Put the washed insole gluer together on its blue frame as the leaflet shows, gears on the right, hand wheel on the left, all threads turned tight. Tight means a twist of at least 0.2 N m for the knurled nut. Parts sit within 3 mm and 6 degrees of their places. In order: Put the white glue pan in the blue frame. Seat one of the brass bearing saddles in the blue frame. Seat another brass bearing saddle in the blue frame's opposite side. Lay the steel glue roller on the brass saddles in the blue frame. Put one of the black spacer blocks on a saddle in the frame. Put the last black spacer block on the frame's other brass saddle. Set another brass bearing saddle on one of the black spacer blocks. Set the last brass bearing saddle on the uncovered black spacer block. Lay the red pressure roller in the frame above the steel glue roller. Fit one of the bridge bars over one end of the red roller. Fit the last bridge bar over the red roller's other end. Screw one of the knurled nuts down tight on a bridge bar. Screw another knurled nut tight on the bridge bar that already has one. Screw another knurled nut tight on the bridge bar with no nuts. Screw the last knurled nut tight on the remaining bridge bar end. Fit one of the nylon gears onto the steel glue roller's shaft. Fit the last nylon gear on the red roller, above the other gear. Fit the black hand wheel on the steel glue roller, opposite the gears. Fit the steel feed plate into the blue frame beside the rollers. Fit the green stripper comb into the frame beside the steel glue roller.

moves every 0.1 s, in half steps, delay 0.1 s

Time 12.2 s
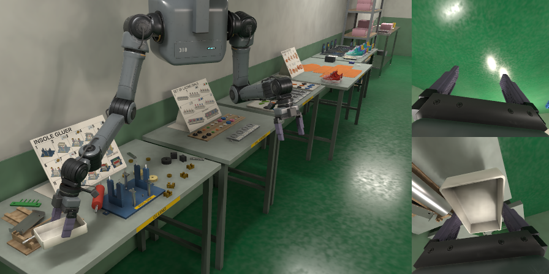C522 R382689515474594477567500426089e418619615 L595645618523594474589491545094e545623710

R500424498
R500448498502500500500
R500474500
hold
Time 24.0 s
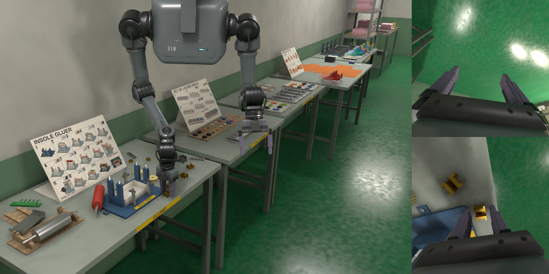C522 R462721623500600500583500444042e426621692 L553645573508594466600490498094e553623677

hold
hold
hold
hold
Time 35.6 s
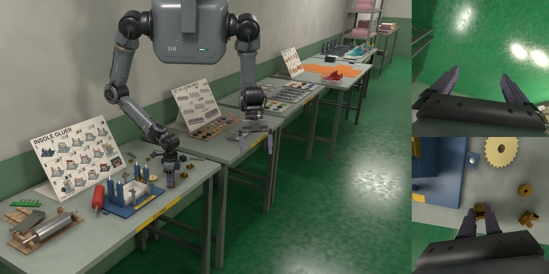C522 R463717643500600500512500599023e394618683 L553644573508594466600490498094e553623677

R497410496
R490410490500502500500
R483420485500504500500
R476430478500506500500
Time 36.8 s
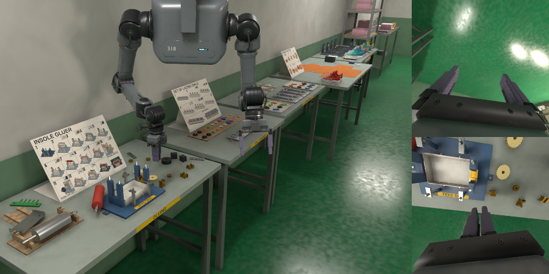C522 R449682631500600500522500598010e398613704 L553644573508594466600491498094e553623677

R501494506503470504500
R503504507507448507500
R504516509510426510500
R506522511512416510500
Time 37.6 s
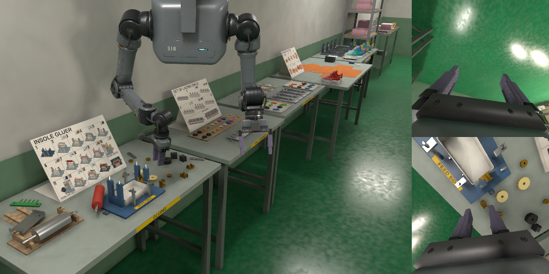C522 R450688635485598509434483573038e401618693 L553644573508594466600490498094e553623677

R504526511523418504500
R504528511527420503500
R505528513529420503500
R507526513531420500500
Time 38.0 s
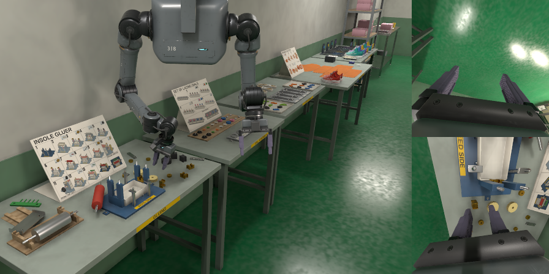C522 R451695638474596514405472515038e408621687 L553644573508594466600490498094e553623677

R505526513533420500500
R504528511534422498500
R504528511536424497500
R504526511538426497500
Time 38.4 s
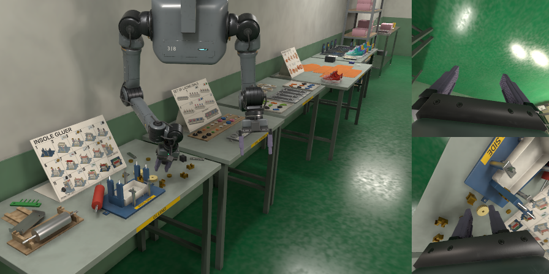C522 R452701641465592519416478451038e416623682 L553644573508594466600490498094e553623677

R504524511538430495500e525504471
R503520507530446496500e514504477
R501512504520464498500e511502484
R501506504510482498500
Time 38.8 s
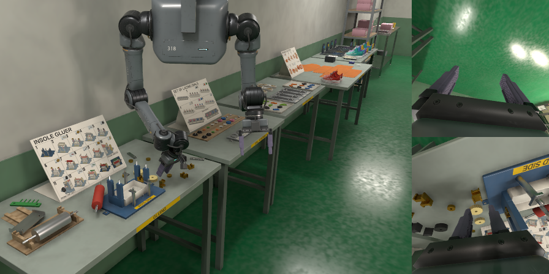C522 R453705643457587523446495416038e420624677 L553645573508594466600490498094e553623677

hold
R500502500502500500500
hold
R502500500500500500500
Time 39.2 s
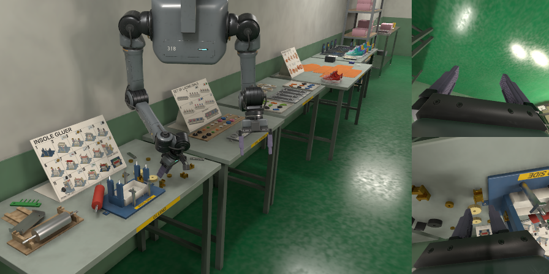C522 R453706643456587524453500412038e421624676 L553644573508594466600490498094e553623677

hold
R498502500
R500516500498504500500
R502532500498506500500
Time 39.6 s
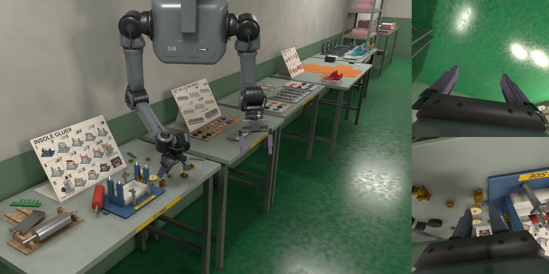C522 R453708643456587524452500412038e420624674 L553645573508594466600490498094e553623677

R500536498
R498534498
R500530500
R502526500
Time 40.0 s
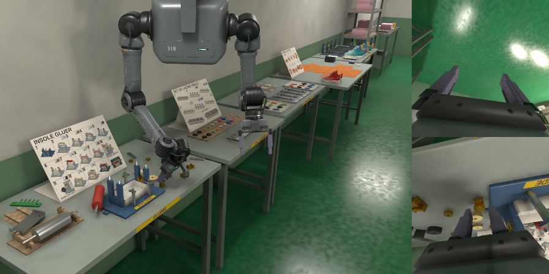C522 R453715643456587524451499413038e419624667 L553644573508594466600490498094e553623677

R500514500
hold
hold
R500500500500500500471
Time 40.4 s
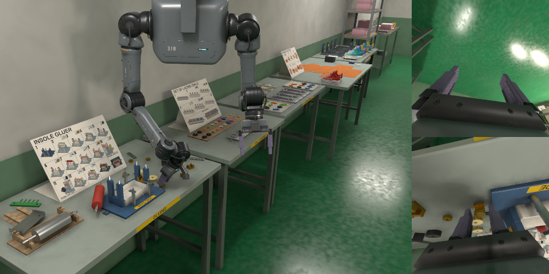C522 R453717643456587524451499413038e418624663 L553644573508594466600490498094e553623677

hold
hold
hold
hold
hold
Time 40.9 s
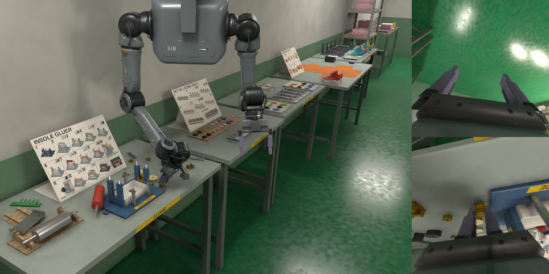C522 R453717643456587524451499413023e418624663 L553644573508594466600490498094e553623677

hold
hold
R500486500
R502470500
R502458502
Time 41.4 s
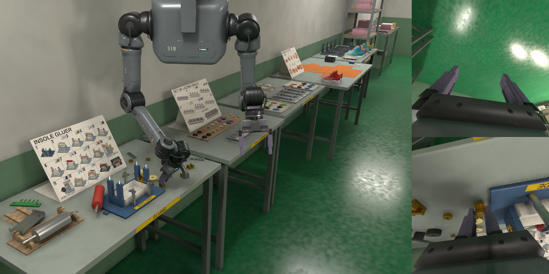C522 R453714643457587524450499413023e419624666 L553644573508594466600491498094e553623677

R500450502500500500500
R500440500e520496574
R498434500e518492572
R498444500e514492554
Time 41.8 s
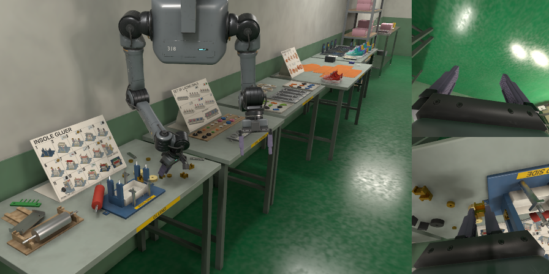C522 R453701643457587524450500413023e423623682 L553644573508594466600491498094e553623677

R498464500
R500482498
hold
hold
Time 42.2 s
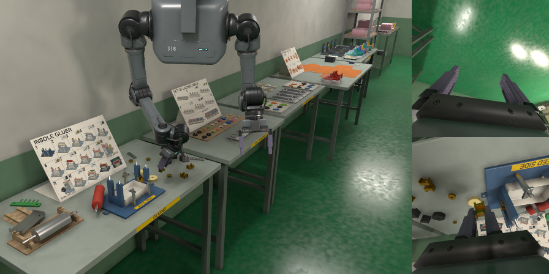C522 R453696643457587524450499413023e424622686 L553644573508594466600491498094e553623677

hold
R500496500 L500496500
R500482500e500482500 L500482500e500482500
R500466500e500464500 L500466500e500464500
R500454500e502456502 L500456498e500458500
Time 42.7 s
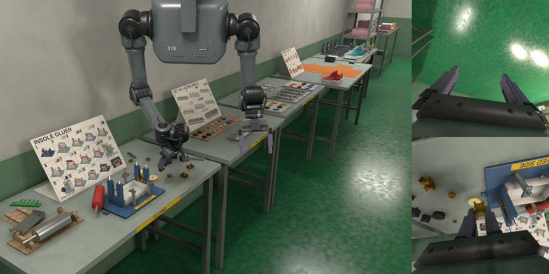C522 R453693643457587524450499413023e424618686 L553641573508594466600490498094e553619677

R500450500e505458507 L500452500e500460498
R500454500e503460504 L500454500e500460498
R500460500e500460500 L500458500e500460500
R500468500e497462493 L500468500e501460504
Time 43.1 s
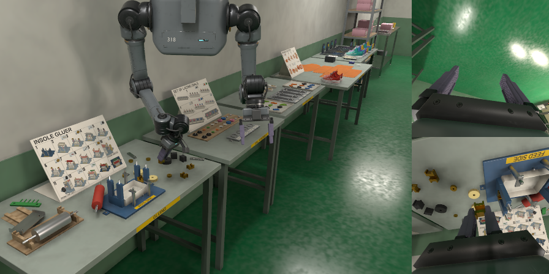C522 R453683643457587524450499413023e425609687 L553631573508594466600490498094e553610676

Re496474489 L500484500e501472506
L500498500
hold
hold
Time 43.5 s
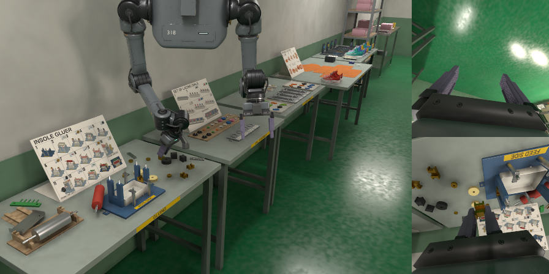C522 R453680643457587524450499413023e424606686 L553628573508594466600490498094e553607677

hold
R500498500
B501505505
B503514515
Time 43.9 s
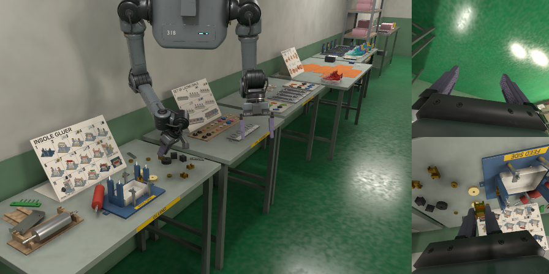C522 R453680643456587524451499413023e425606685 L553628573508594466600491498094e554607677

B505526526
B507538537
B508547547
B509554555
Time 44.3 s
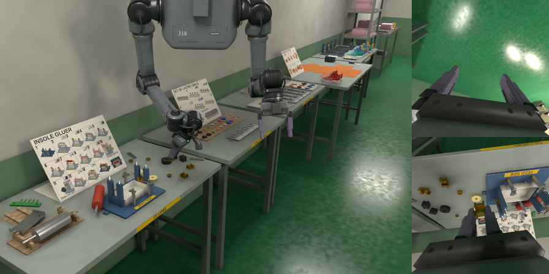C522 R470680638455587520459499409023e434606679 L575628577511594466599491507094e564607680

B509559560
B509562563
B510563563
B510561561
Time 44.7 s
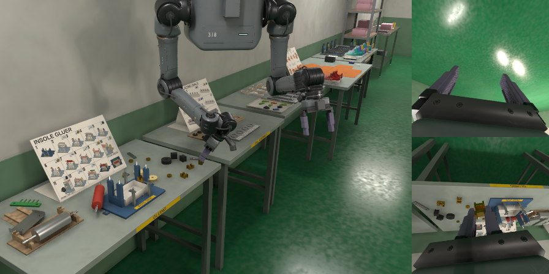C522 R509680633451587510479499402023e469606665 L625628596518594470596491528094e594607695

B509556556
B508549550
B507540542
B505531532
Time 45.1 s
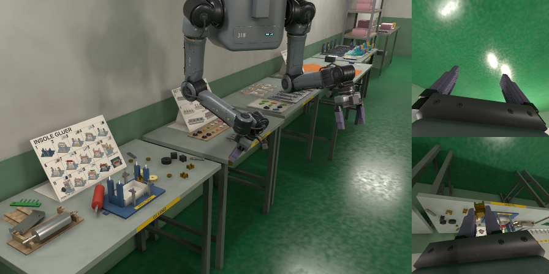C522 R539680634450587502495499400023e493606660 L659628616523594473590491542094e612607709

B503520520
B502508508
hold
hold
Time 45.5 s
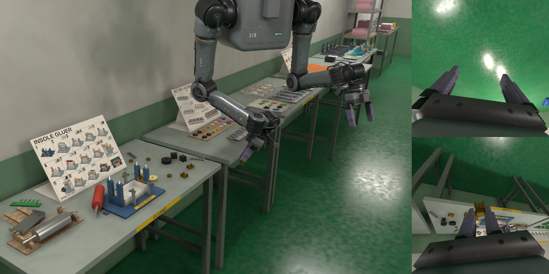C522 R545680635450587500498499400023e499606659 L666628621523594474588491546094e616607713

hold
hold
hold
R490496500494512501500
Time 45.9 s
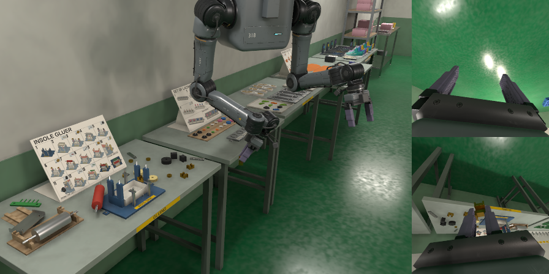C522 R545680635450587500498499400023e499606659 L666628621524594474588490546094e616607713

R478494502489528504500
R460504503479548508500
R448518506470566512500
R442526507464574515500
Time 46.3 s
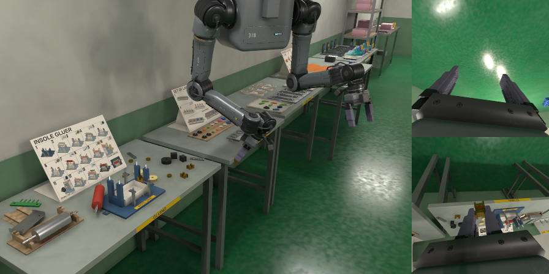C522 R539680636447585504471486405023e496605660 L666628621524594474588490546094e617607713

R442528505463574517500
R440528505461574518500
R440528505459572520500
R438528507459572522500
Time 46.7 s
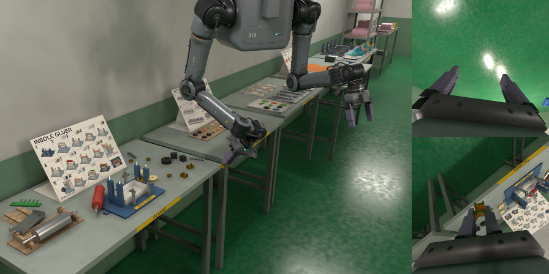C522 R526687637441580512430456444023e487604658 L666628621524594474588491546094e617607713

R440528505457570522500
R440530505456568525500
R442530505456568527500
R442528505455566529500
